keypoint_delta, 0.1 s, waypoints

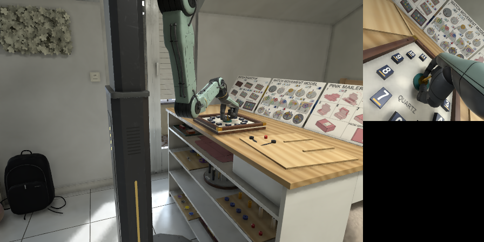R 288 340 1311, 0 100 0, 84 0 55, 11, tips 20 35 128, 24 76 131, 8 54 76, -13 52 67. Base. Camera 371, 0 25 97, 100 0 0

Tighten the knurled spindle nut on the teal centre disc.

R500501502507500510493500489t505515493i502485492m500500500r500500500 B500500500
